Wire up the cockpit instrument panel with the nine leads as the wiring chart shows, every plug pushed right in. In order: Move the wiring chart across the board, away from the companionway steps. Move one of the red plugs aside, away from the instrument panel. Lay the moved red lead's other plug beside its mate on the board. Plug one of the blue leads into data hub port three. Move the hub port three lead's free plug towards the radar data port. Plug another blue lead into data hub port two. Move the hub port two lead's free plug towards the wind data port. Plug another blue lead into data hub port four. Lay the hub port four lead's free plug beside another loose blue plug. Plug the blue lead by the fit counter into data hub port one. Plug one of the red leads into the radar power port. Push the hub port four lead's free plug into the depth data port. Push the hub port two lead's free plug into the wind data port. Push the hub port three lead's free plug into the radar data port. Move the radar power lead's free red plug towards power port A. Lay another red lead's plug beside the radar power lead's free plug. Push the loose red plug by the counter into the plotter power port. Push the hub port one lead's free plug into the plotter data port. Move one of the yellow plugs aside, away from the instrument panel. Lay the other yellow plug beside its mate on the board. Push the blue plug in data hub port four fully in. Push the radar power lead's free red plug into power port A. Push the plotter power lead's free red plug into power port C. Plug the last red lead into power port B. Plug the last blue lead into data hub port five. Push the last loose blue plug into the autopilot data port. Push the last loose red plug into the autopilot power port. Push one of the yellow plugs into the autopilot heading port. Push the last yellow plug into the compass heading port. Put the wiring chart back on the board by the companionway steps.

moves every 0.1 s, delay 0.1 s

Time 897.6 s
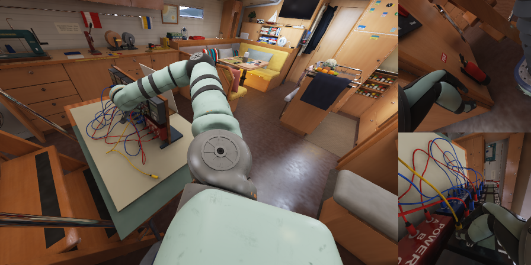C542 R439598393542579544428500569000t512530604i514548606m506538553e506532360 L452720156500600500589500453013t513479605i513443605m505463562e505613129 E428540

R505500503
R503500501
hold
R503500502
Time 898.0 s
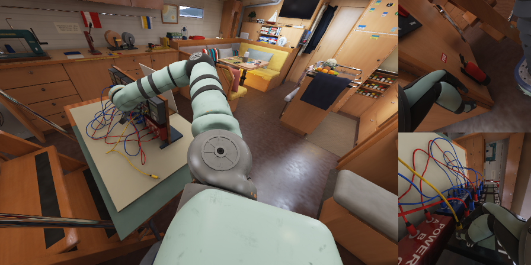C542 R438598392542579544428500569000t512530604i514548606m506538553e505532359 L452720155500600500588500453013t513479605i513443605m505463562e505613128 E428540

hold
hold
R502499501t502520492i504479490
R501498500t501500500i500499500
R499495498t500499500i500501500
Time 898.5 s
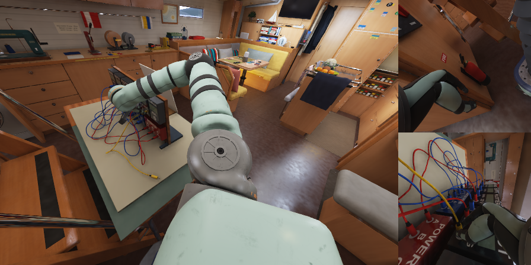C542 R438598392543579544428500569000t512530604i513548606m506538553e504532359 L452720156500600500589500453013t513478605i513443605m505463562e505613128 E428540

R497491496
R493485491
R487482485t500499500i500501500
R480483478502500499500t500493500i499507499m500500502
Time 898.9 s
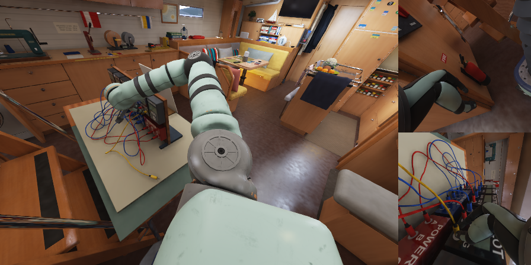C542 R436596391543579544428500569002t512529604i513549606m506538553e503531358 L452719155500600500588500453013t513479605i513443605m505463562e504613128 E428540

R474486472503500498500t501493500i500508499m500499506
R471489469502501497500m499499504
R471490469502501497500i500504500e463494486
R477491475502500498500m499500504
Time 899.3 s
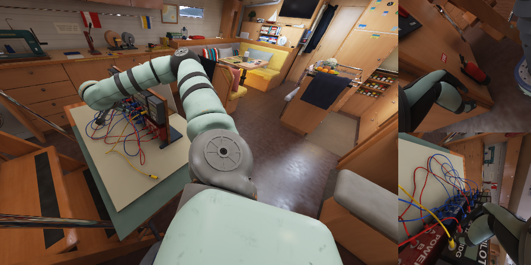C542 R425589379545577546428500570011t512523604i513556605m506537557e491529356 L452720155500600500588500453013t513479605i513443605m505463562e504613128 E428540

R486493483502500499500m500500505
R494496491
R499498498500500500500
hold
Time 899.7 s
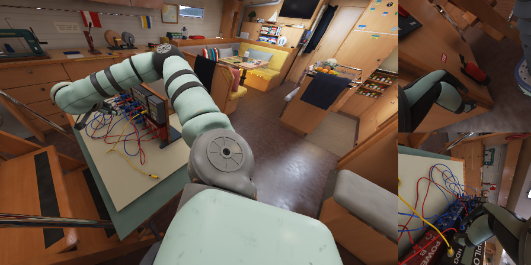C542 R418586372547574548429500570013t513522604i513557605m505536562e483527352 L452719155500600500589500453013t513478605i513443605m505463562e505612128 E428540

hold
R505500495500503500500t500501500i499498500
R509503489500506500500t500503500i500497500
R515506482500511500500t501514497i501486496m500500498
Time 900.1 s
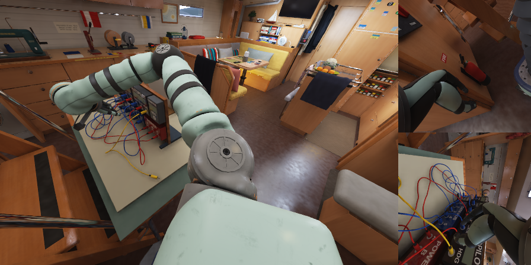C542 R419587371548574547430500571013t513522604i513557605m505537562e482527351 L452719155500600500588500453013t513479605i513443605m505463562e505612128 E428540

R521509475500515500500t500502500i500497500m499500500
R524512470500518500500t501510497i502489497m500500498
R526513468499520501500t499493502i499507502m500500501
R527513468499520500500
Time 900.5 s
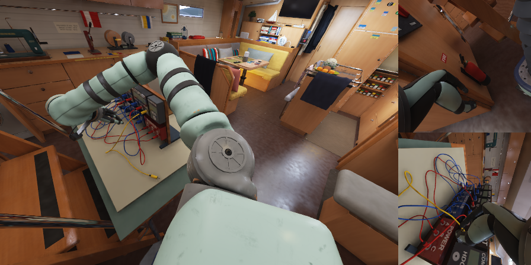C542 R425591362554575538443500582002t513529603i513550604m505537562e478525348 L452719155500600500588500453013t513479605i513443605m505463562e505612128 E428540

R527514469499520500500
R527518471500521500500
R528522474500521500500
R528528478499520499500
